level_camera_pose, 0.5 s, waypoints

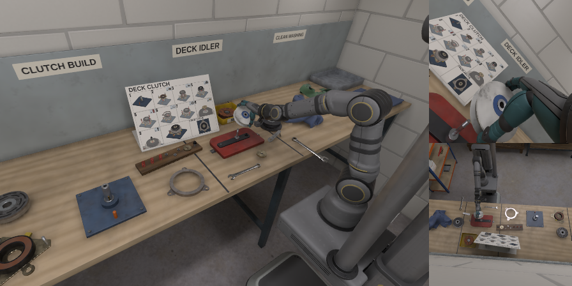R 169 564 953, -27 86 42, -48 -50 72, 81, tips 13 -13 102, 18 96 99, 4 93 103. Base. Camera 735, 3 61 79, 100 -5 0
R542641488473586542452450572081t500500500i500500500m500500500 B500500500

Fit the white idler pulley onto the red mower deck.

R541643489479592533449461577079t498516503i500487504m500492502
